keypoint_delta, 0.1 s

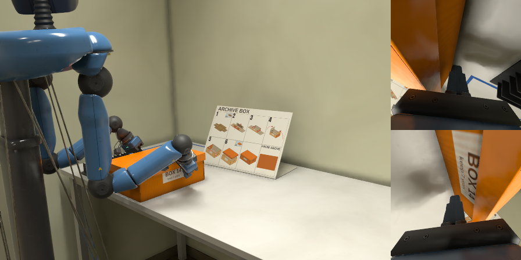R -58 553 1631, 4 74 67, -58 -53 62, 0. L -253 553 1845, 56 82 11, -63 33 70, 0. Base. Camera 617, -1 22 98, 100 5 0

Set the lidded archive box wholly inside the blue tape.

R489500514502503497497498502 L514499487 B500500500
